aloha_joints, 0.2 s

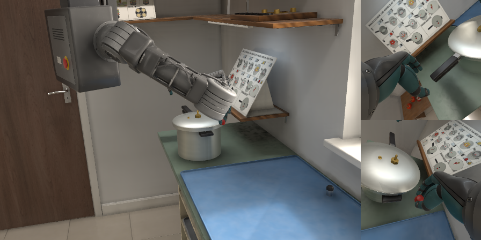R joints 44 46 -65 109 43 -55 24, 513 -113 205, 1 -1 -100, 80 60 0, 17, tips 16 31 124, 24 62 125, 6 64 126, -10 43 56. L joints 46 66 -59 99 72 -46 0, 565 324 245, 1 0 -100, -87 49 -1, 60, tips 15 -9 124, 21 -84 125, 4 -84 125, -12 -85 122. Torso joints 564. Base. Camera -391 -1280 687, 49 82 -31, 85 -53 -6
[0.804, 1.154, -1.024, 1.734, 1.252, -0.798, 0.000, 0.63, 0.015, -0.009, 0.124, 0.021, -0.084, 0.125, 0.004, -0.084, 0.125, -0.012, -0.085, 0.122, 0.762, 0.805, -1.136, 1.904, 0.750, -0.959, 0.417, 0.18, 0.016, 0.031, 0.124, 0.024, 0.062, 0.125, 0.006, 0.064, 0.126, -0.010, 0.043, 0.056, 0.564, 0.000, 0.000, 0.000]

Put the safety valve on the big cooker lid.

[0.803, 1.154, -1.024, 1.734, 1.253, -0.797, -0.001, 0.63, 0.015, -0.009, 0.124, 0.021, -0.085, 0.125, 0.004, -0.084, 0.125, -0.012, -0.085, 0.121, 0.837, 0.726, -1.183, 1.917, 0.810, -1.002, 0.346, 0.02, 0.016, 0.048, 0.119, 0.023, 0.055, 0.123, 0.005, 0.051, 0.120, -0.010, 0.043, 0.056, 0.564, 0.000, 0.000, 0.000]
